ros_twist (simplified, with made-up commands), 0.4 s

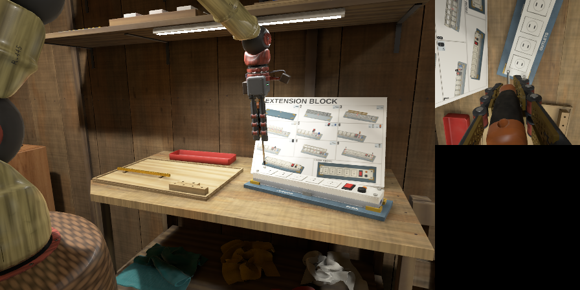R 733 -41 966, 11 -1 -99, -93 -36 -10, 27. Base. Camera -48 -530 1130, 74 64 -21, 65 -76 -2

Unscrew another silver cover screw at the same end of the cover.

twist: {linear: {x: 0.008, y: -0.003, z: 0.002}, angular: {x: 0.22, y: -0.02, z: -1.97}}
gripper: {position: 0.000}
cmd_vel: {linear: {x: 0.000, y: 0.000}, angular: {z: 0.000}}
